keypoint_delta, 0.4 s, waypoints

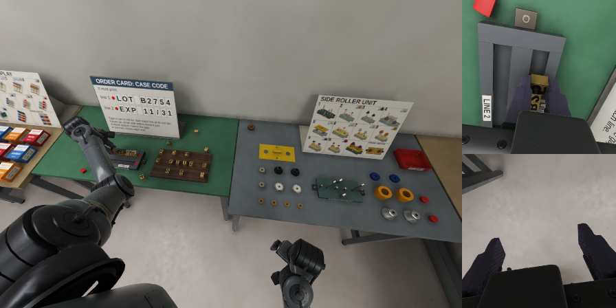R 202 744 5, 0 100 0, 74 0 -67, 94. L -617 740 484, 2 99 12, 12 -13 99, 21. Base. Head 42 59. Camera 1666, 0 85 52, 100 0 0

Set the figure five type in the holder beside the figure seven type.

R500500501 L495513501497504480502498521 B500500500 E499500
